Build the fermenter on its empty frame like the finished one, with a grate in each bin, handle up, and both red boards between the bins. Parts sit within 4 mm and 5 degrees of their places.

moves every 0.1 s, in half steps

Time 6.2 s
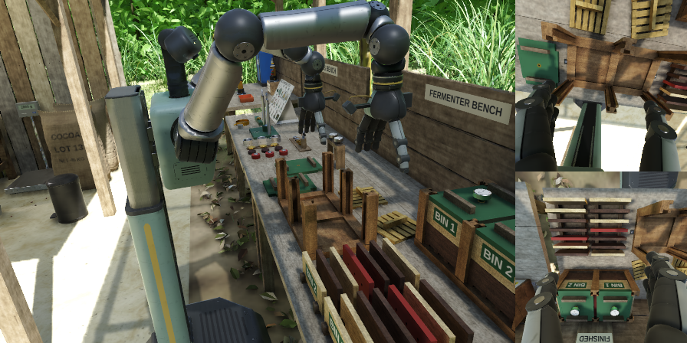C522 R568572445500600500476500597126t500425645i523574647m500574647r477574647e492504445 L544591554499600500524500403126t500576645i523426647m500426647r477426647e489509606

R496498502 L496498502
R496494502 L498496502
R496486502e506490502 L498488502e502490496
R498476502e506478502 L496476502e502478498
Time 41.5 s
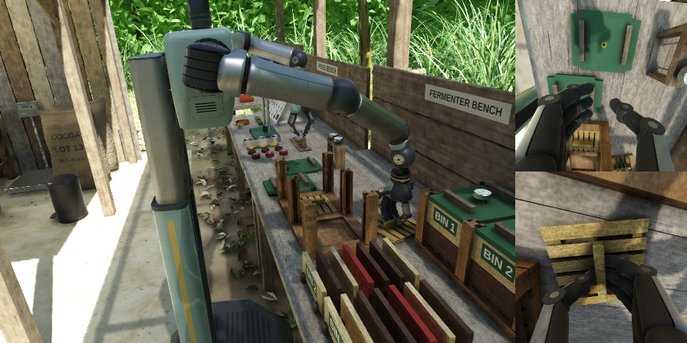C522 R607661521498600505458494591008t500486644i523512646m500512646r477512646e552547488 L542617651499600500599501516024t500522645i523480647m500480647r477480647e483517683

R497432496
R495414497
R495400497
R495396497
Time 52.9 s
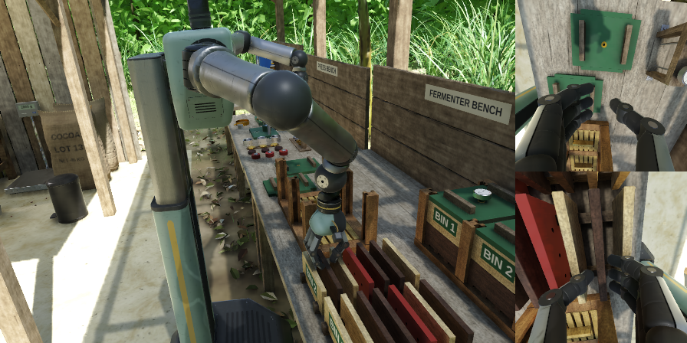C522 R536647454494600500401494485020t500480645i523518646m500518646r477518647e510530404 L542617651499600500599501516024t500522645i523480647m500480647r477480647e483517683

R498514498t500505500i500495500m500495500r500495500
R498506500r500495500
Rt500505500i500495500m500495500r500495500
Rt500505500i500495500m500495500r500495500
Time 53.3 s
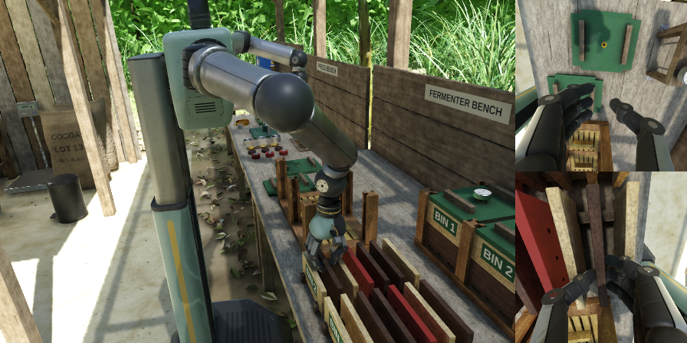C522 R536649454494600500401494485013t500483645i523515647m500514647r477515647e510531404 L542617651499600500599500516024t500522645i523480647m500480647r477480647e483517683

Rt500499500i500495500m500495500r500495500
Rt500506498i500497499m500497499r500497499
Rt500518491i500492496m500492496r500492496
Rt500530484i500488494m500487494r500487494
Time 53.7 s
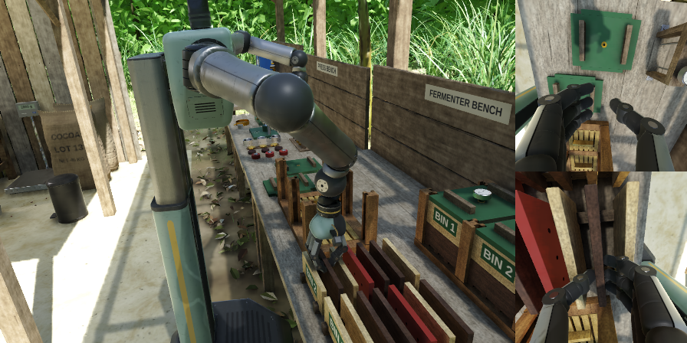C522 R536649454494600500401494485010t500484645i523512647m500512647r477512647e510531404 L542617651499600500599500516024t500522645i523480647m500480647r477480647e483517683

Rt500531482i500485493m500485493r500485493
Rm500484493r500484493
Ri500484493
hold
R500496498
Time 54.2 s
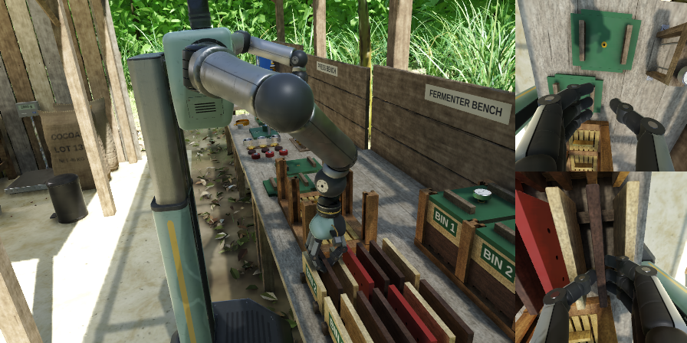C522 R536649454494600500401494485008t500486644i523512646m500512646r477512646e510531404 L542617651499600500599501516024t500522645i523480647m500480647r477480647e483517683

R500480498
R498458500
R498432502
R501410504
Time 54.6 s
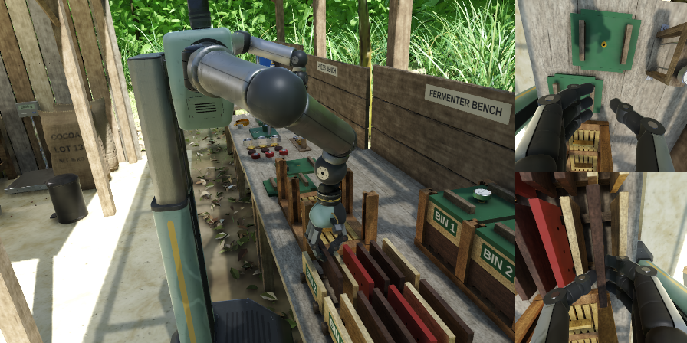C522 R536638454494600500401495485008t500486644i523512646m500512646r477512646e507528402 L542617651499600500599501516024t500522645i523480647m500480647r477480647e483517683

R501396506
R502392510e488464492
R503392516498506502500e498464498
R506394521498510502500e509462503
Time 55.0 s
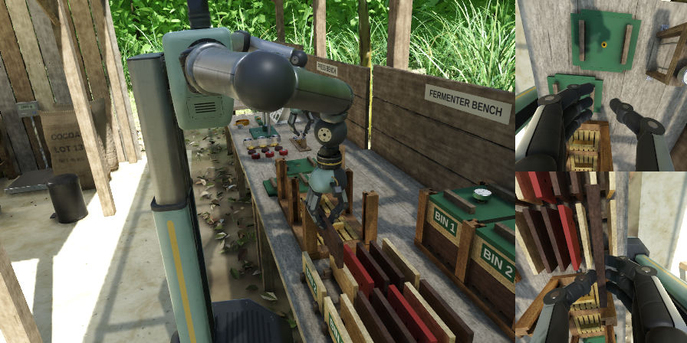C522 R537618456495600501401495487007t500486644i523512646m500512646r477512646e503521400 L542617651500600500599500516024t500522645i523480647m500480647r477480647e483517683

R507396527498512502500e518456509
R511402539500514500500e530442521
R512428557500520502500e551430538
R517452574498526502500e570426551
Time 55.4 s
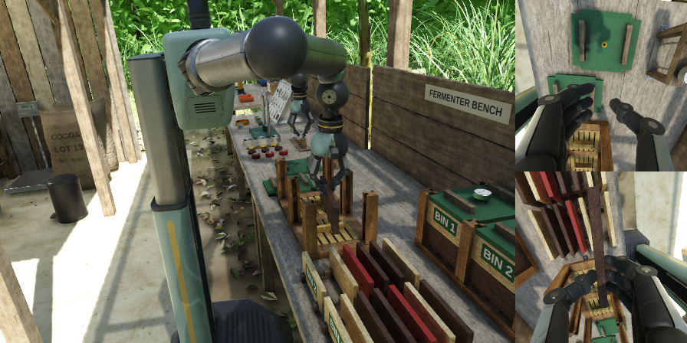C522 R540597467494600501400494501007t500487644i523512646m500512646r477512646e509509404 L542617651499600500599500516024t500522645i523480647m500480647r477480647e483517683

R520474590498532500500e586444570
R520490602498536500500e591464577
R519498606498536502500e590474586
R517500607498536502500e583480591
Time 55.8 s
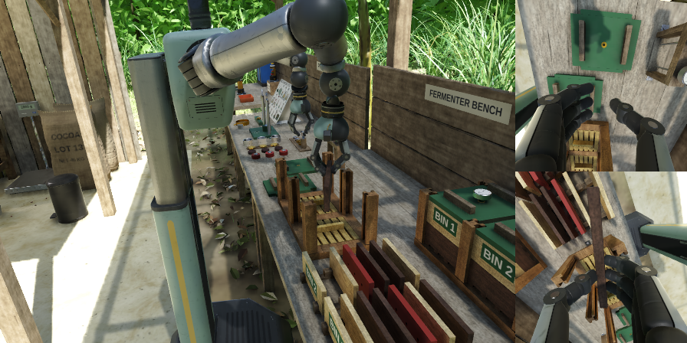C522 R545595489493600501404493527007t500487644i523512646m500512646r477512646e528499421 L542617651499600500599501516024t500522645i523480647m500480647r477480647e483517683

R515498605500536500500
R511498606500538500500
R509498606500538500500
R509498606500536500500
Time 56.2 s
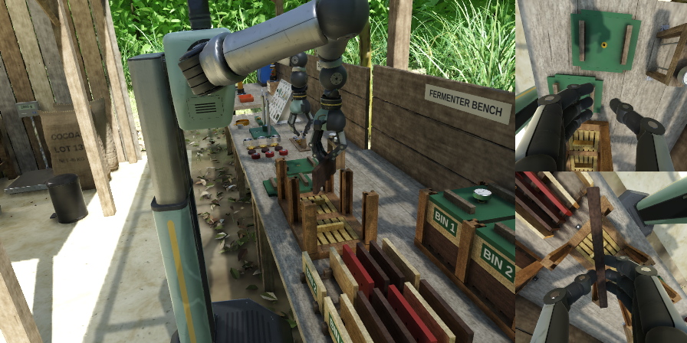C522 R548595513492600502415493552007t500487644i523512646m500512646r477512646e543498441 L542617651499600500599500516024t500522645i523480647m500480647r477480647e483517683

R507498606498536500500e544500602
R505498607498538500500e537500603
R502496605500538500500e527504597
R498496604500536500500e521510596
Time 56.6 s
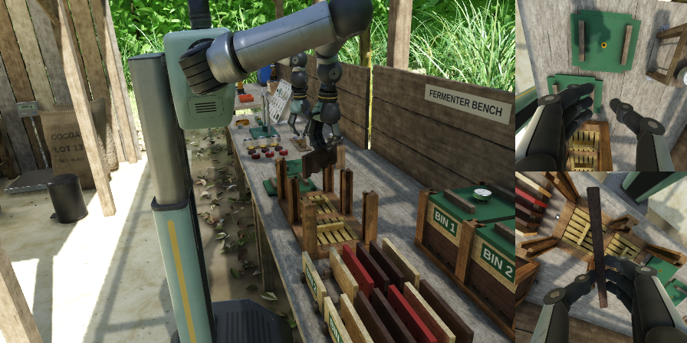C522 R549595537492600502433493574007t500487644i523512646m500512646r477512646e551498463 L542617652499600500599501516024t500522645i523480647m500480647r477480647e483517683

R496496604500536500500e514508603
R496498604498536500500e503490607
R494498605500536500500e496492604
R492498605500536500500e493506601
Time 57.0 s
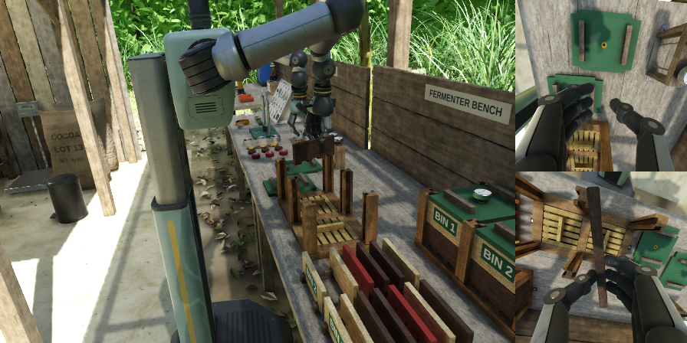C522 R549595557492600503452494588007t500487644i523512646m500512646r477512646e552498486 L542617652499600500599501516024t500522645i523480647m500480647r477480647e483517683

R488496606500536500500e489514599
R488498604500536500500e483518600
R486504592500532500500
R487510577500528500500t500528484m500483492r500483492
